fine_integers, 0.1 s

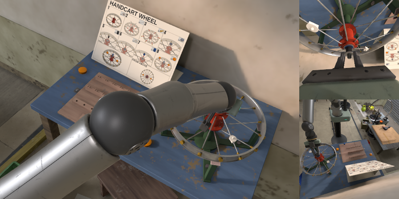R 727 -291 205, 65 0 -76, 1 100 0, 27. Camera 37 -334 916, 61 26 -75, 48 -87 9
72678,-29055,20518,125,24403,18,2653

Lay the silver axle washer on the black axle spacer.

72683,-29032,20260,128,24401,19,0
